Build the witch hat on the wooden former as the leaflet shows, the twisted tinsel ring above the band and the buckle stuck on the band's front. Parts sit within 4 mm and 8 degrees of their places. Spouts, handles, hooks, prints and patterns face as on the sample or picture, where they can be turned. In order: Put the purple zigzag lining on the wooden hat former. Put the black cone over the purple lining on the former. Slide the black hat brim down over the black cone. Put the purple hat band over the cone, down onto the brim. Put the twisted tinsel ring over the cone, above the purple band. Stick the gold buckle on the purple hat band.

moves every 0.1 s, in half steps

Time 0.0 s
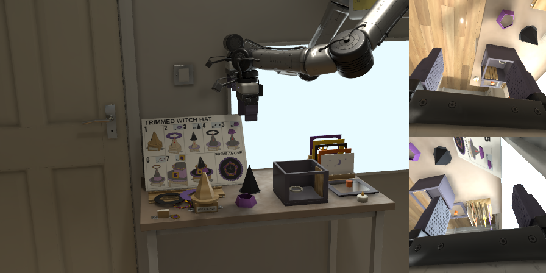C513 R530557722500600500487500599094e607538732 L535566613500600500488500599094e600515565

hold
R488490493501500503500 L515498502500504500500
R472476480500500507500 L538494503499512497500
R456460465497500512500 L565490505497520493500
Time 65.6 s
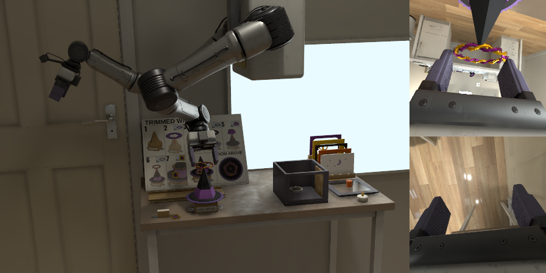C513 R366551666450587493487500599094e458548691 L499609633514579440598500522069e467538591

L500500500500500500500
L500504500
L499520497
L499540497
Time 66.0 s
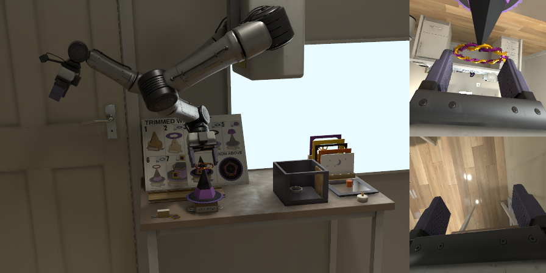C513 R366551666450587493487500599094e458549691 L499610633514579440598500522069e467539591

L499556497
L500562500
L500552500
L500536500
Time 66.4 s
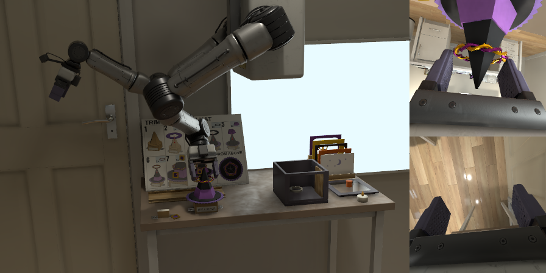C513 R366551666451587494487500599094e458549691 L499622632514579440598500522069e471545593

L500526500
L500520500500502500512
hold
hold
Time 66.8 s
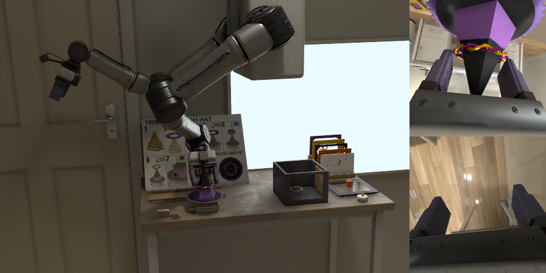C513 R366551666450587493487500599094e458549691 L499626632513579440598500521069e472548594

L500500500
hold
hold
hold
hold
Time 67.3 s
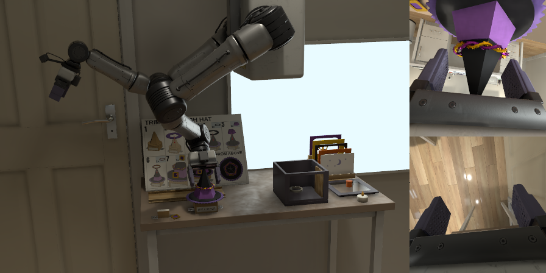C513 R366551666450587493487500599094e458549691 L499627632513579440598500521081e472548594

L495484497499510502497
L490468494500522504500
L484456492499532506500
L483452489499536506500e474452515
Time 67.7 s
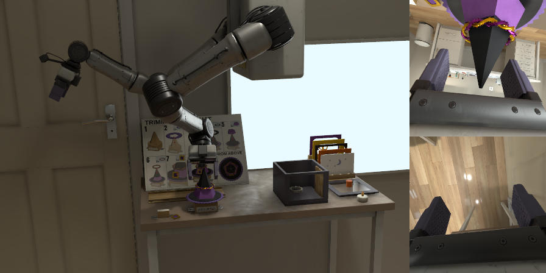C513 R366551666450587493487500599094e458549691 L497620631500579438600503504078e469543594

L480454490499538506497
L480462490497538505500
L481474488497538505497
L481484488497538505500
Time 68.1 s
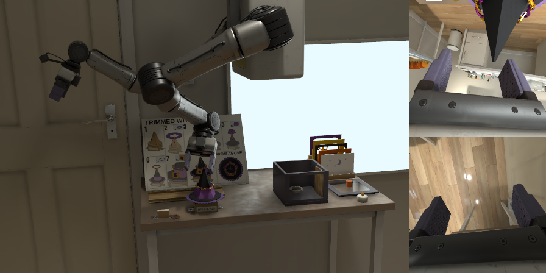C513 R366551666450587493487500599094e458549691 L493612628480577440597507476073e465534598

L480494490499540506497
L480500490499540506500e499498494
L480504490499538506497e499502490
L481504488499536506500e498496496
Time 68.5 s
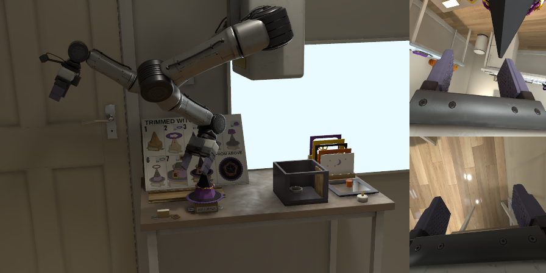C513 R366551666451587493487500599094e458548691 L488613626460576448586511449067e464532598

L479502492499538506497e498498492
L479502492499538506500e499502483
L480504490497538505497e500506477
L481504493499538506500e499502478
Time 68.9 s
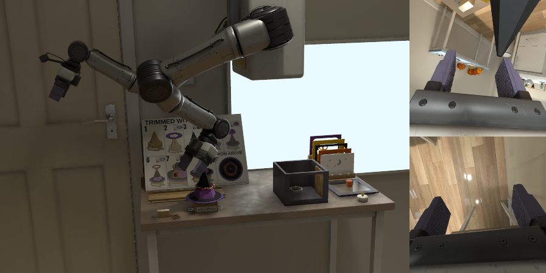C513 R366551666450587493487500599094e458548691 L484613624444573461568513427061e464532595

L482504491499538506497e501506472
L482502491499538506500e501506465
L482504491499540506497e502508459
L481504493499540506500e504510448
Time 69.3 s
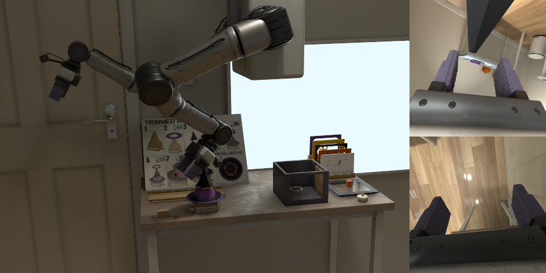C513 R366551666450587493487500599094e458548691 L480614623432570478543514411055e464533588

L482504491499538506497e510516435
L484502492499538506500e514516429
L484504492499538506497e515512427
L485506493499538506500e517510428
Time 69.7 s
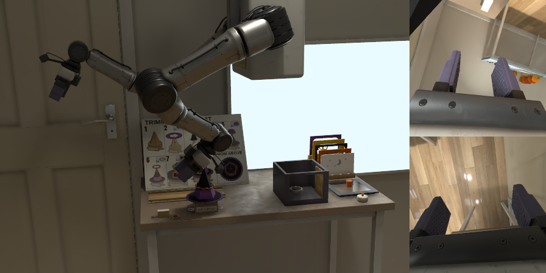C513 R366551666450587493487500599094e458548691 L476615621426567497517514402049e467536574

L487508494499538506497e519510432
L489512495499540506500e520508434
L489516498499540506497e522508438
L492520497499538506500e524508442
